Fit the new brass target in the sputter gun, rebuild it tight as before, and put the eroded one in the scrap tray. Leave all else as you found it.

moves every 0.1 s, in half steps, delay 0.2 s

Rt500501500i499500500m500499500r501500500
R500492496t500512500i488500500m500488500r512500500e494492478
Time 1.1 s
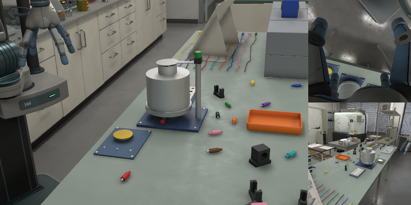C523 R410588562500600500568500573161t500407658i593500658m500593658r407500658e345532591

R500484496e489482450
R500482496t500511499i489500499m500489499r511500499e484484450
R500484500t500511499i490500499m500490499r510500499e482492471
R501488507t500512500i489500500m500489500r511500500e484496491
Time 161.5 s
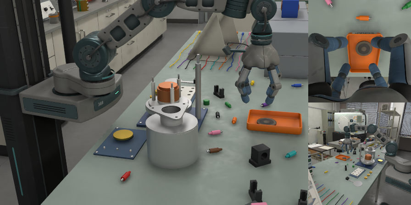C523 R572614529501600500587499548072t500454657i545500658m500545657r455500657e501542541

R430418489
R430420489
R432424488e439472491
R439436491e446480487
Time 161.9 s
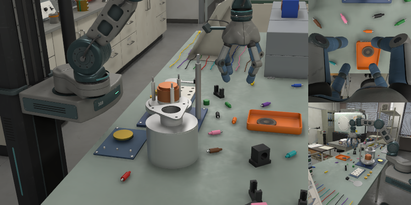C523 R557596527501600500588499548072t500454657i545500658m500545657r455500657e486531540

R443448490e453478497
R436464490e444472504
R426476490
R419490485
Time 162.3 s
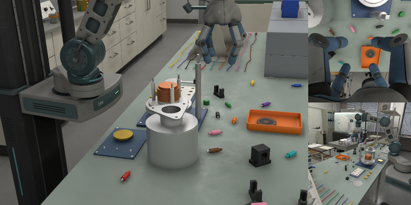C523 R544582524501600500588499548072t500454657i545500658m500545657r455500657e473525538

R419508485e421490486
R415524485e414496484
R405534485e407492491
R402542485e407488499
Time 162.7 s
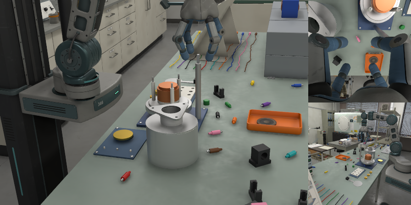C523 R527580522501600500587499548072t500454657i545500658m500545657r455500657e457521538

R405548485
R407550484
R407550484500502500500
R409554485
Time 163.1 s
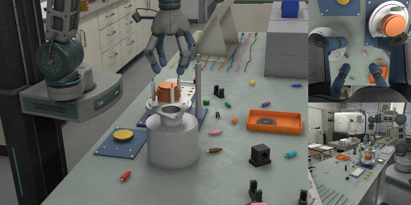C523 R507588519500600500587500549072t500454657i545500658m500545657r455500657e437519537

R415556485
R429554488
R443550490
R451556491
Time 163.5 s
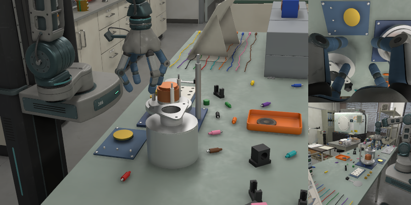C523 R487600515501600500588499548072t500454657i545500658m500545657r455500657e421517539

R454564491
R462568496
R473566497
R486560498
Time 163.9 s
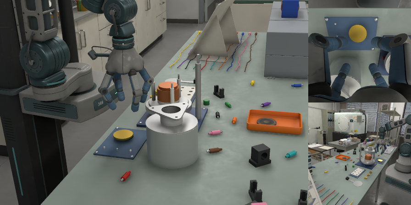C523 R476613513500600500588500548072t500454657i545500658m500545657r455500657e416517540

R493548498
R499526498
hold
R501500502
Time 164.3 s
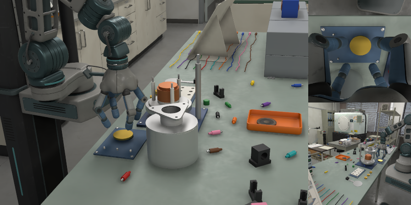C523 R472626513500600500588500548072t500454657i545500658m500545657r455500657e419518538

hold
R500502500
R500518503
R500538503
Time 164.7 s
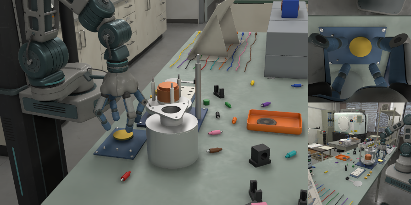C523 R472627513500600500588500548072t500454657i545500658m500545657r455500657e420518538

R501546502
R501540502
R498524501
hold
